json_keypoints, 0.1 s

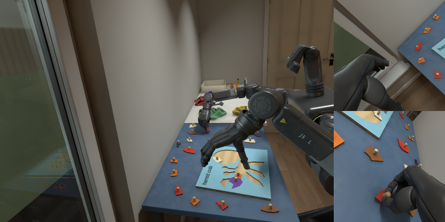R 565 -400 34, 1 0 -100, 26 97 0, 0, tips 15 36 124, 16 58 125, 7 43 73, -10 40 65, -21 39 58. L 420 419 282, 0 0 -100, -98 19 0, 96, tips 15 12 123, 21 -106 124, 4 -106 125, -13 -107 122, -28 -104 102. Base. Camera 407 981 639, 29 -91 -30, -96 -27 -11
{"right": {"points": [564.4, -399.4, 154.1, 562.5, -409.5, 34.1, 567.7, -390.1, 34.1], "thumb": [15.4, 35.6, 123.8], "index": [16.0, 58.0, 125.1], "middle": [6.6, 43.2, 73.2], "ring": [-9.9, 40.1, 64.8], "little": [-21.3, 39.2, 58.4]}, "left": {"points": [420.3, 418.9, 402.2, 363.3, 430.3, 282.3, 477.1, 407.8, 282.2], "thumb": [15.1, 12.0, 123.1], "index": [21.1, -105.7, 124.2], "middle": [4.0, -106.2, 125.3], "ring": [-12.5, -106.9, 121.5], "little": [-28.1, -104.4, 102.2]}, "base": [0.0, 0.0, 0.000]}

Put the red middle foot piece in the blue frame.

{"right": {"points": [558.0, -389.1, 175.9, 556.3, -399.4, 55.9, 560.8, -379.6, 55.9], "thumb": [16.3, 48.7, 119.3], "index": [17.7, 45.6, 120.5], "middle": [6.6, 43.0, 70.8], "ring": [-9.9, 40.1, 61.8], "little": [-20.3, 39.2, 55.4]}, "left": {"points": [420.2, 419.1, 402.2, 363.2, 430.5, 282.3, 477.0, 408.0, 282.2]}, "base": [-0.1, -0.2, 0.000]}
